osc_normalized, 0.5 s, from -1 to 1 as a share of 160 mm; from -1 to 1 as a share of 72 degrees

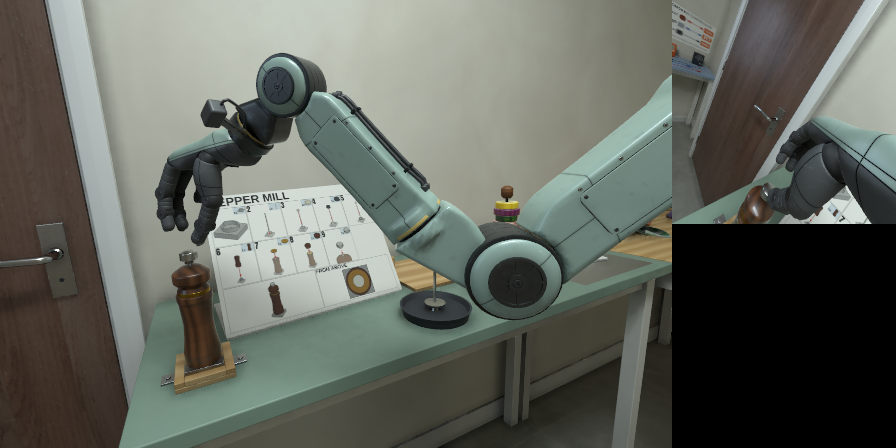R 809 131 242, 32 9 -94, 94 -17 30, 37, tips 19 28 149, 31 84 150, 8 84 149, -13 48 80. Base. Camera 404 488 325, 40 -90 -19, -92 -39 -6

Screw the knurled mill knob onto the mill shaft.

[-0.006, -0.007, 0.024, -0.015, -0.067, 0.226, 0.36, 0.000, 0.000, 0.000, 0.000, 0.000, 0.000, 0.000, 0.000, 0.000, 0.000, 0.000, 0.000, 0.000, 0.000, 0.000]
